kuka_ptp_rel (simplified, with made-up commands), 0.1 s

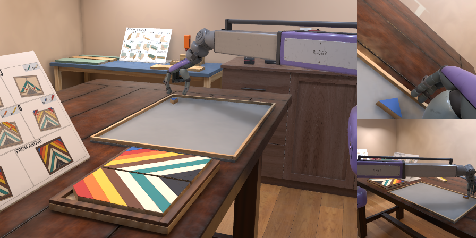R joints 40 89 299 25 -60 -45, 760 -490 49, 1 0 -100, 100 -4 1, 47, tips 15 16 122, 24 79 123, 6 79 123, -9 31 78, -18 33 70. Torso joints 680. Base. Camera 209 1059 392, 32 -91 -27, -94 -33 1

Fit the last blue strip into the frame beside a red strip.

PTP_REL {A1 -0.47, A2 -0.37, A3 -5.5, A4 -0.15, A5 0.54, A6 0.31}
GRIP(43.9)
SET_thumb({thumb_x -0.1, thumb_y 2.1, thumb_z 0.0})
SET_index({index_x -0.1, index_y -3.3, index_z 0.1})
SET_middle({middle_x 0.0, middle_y -3.3, middle_z -0.1})
